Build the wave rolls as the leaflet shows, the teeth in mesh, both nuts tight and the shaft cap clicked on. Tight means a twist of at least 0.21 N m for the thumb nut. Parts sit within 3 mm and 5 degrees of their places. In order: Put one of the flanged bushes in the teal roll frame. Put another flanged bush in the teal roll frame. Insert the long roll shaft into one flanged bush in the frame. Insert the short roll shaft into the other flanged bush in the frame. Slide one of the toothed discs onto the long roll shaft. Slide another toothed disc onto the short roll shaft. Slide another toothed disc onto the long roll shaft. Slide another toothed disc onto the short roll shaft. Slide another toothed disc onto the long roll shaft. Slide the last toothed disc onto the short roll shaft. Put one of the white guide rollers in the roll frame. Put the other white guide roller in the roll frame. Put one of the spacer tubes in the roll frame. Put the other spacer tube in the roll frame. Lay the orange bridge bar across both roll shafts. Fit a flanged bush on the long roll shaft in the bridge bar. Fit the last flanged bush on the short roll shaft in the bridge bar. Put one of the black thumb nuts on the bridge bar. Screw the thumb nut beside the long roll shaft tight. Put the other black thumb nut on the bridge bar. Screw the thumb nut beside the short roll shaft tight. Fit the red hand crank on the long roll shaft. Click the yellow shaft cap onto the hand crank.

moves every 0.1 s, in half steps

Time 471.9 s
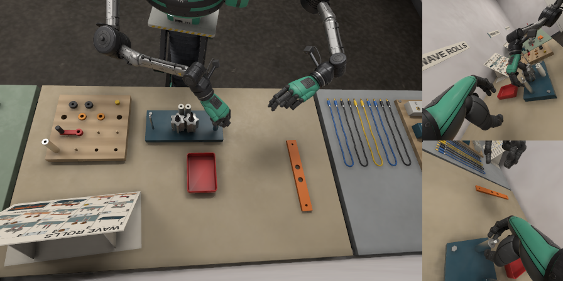C566 R528708357501600498582498443029t515525624i524568625m506569626r490541558l478542553e432672409 L578680359458587473573550547053t515487624i524419626m507420626r490460566l478461560e617650463

Rr500499504l501498506
R500496500t500499500i500502500m500501500r500500503
R500480500t500497500i500503500m500503500r500500502l500500502
R500458500r500500502l500500502
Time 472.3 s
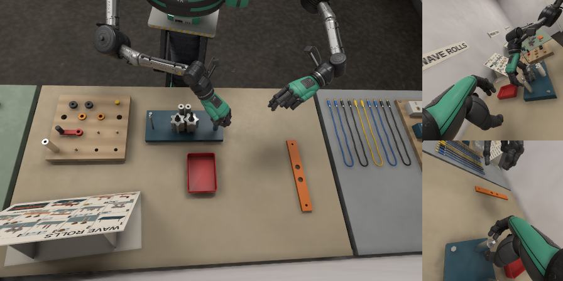C566 R528705357501600498582498443033t515523624i524571625m506571626r490540563l478540558e432671409 L578680359458587473573550547053t515487624i524419626m507420626r490460566l478461560e617650463

R498434500r500500502e496470484
R487420499500502500500r500500502
R455428492r500500502
R421446486502504500500r500500502
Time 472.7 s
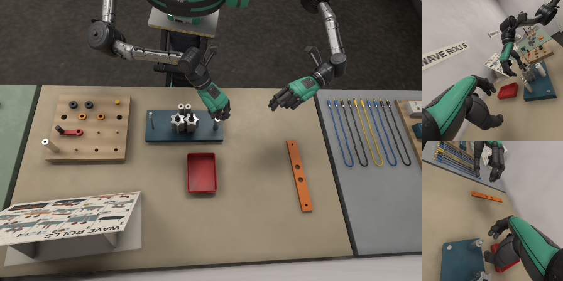C566 R522691356502600498581497442036t515522624i524572625m506572626r490540565l478540559e429666406 L578680359458587473573550547053t515487624i524419626m507420626r490460566l478461560e617650463

R396466480502506500500
R390478478500506500500
R390488478500506502500
R390490480502506501500
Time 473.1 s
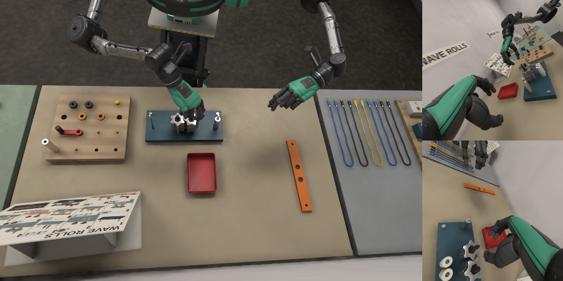C566 R499686352501600498579498438036t515522624i524572625m506572626r490540566l478540559e414665409 L578680359458587473573550547053t515487624i524419626m507420626r490460566l478461560e617650463

R390494480
R390496480502504500500
R390498478502506501500e436490532
R390498480500506502500
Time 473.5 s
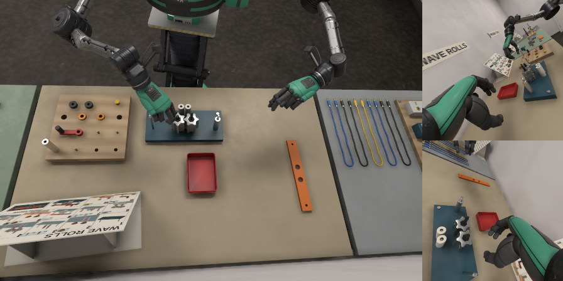C566 R476686347501600499576498435036t515522624i524572625m506572626r490540566l478540559e400665416 L578680359458587473573550547053t515487624i524419626m507420626r490460566l478461560e617650463

R390498478500506502500
R390500480500506500500
R390502480502506500500
R390504480502506501500
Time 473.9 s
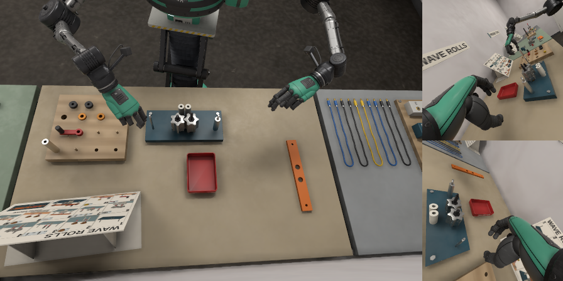C566 R453686343501600499574499432036t515522624i524572625m506572626r490540566l478540559e389663423 L578680359458587473573550547053t515487624i524419626m507420626r490460566l478461560e617650463

R390506478500506502500
R390506478500506500500
R392506479500506500500
R392506479
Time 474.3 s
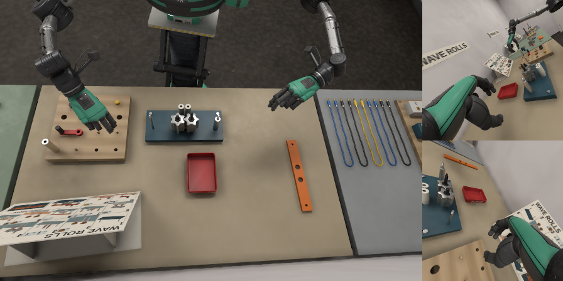C566 R430687339501600499571499429036t515522624i524572625m506572626r490540566l478540559e383662429 L578680359458587473573550547053t515487624i524419626m507420626r490460566l478461560e617650463

R390508480500506502500
R390510480500506502500
R392512479500506500500e489484505
R391512477500506500500
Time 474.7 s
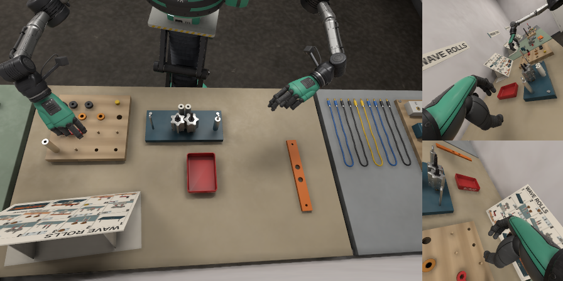C566 R407690334501600500568499427036t515522624i524572625m506572626r490540566l478540559e380659431 L578680359458587473573550547053t515487624i524419626m507420626r490460566l478461560e617650463

R391514477500506502500
R396518480500506502500
R407520482
R420522485500504502500
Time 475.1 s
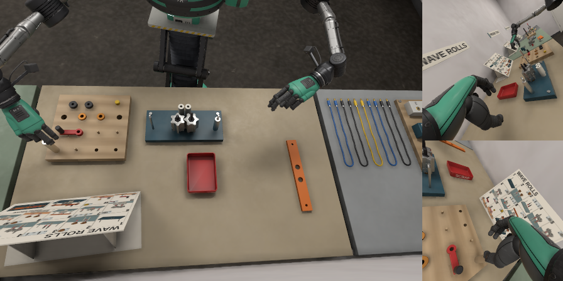C566 R386694330500600500565500424036t515522624i524572625m506572626r490540566l478540559e381657428 L578680359458587473573550547053t515487624i524419626m507420626r490460566l478461560e617650463

R444522489
R463522493
R484514496498502500500
hold
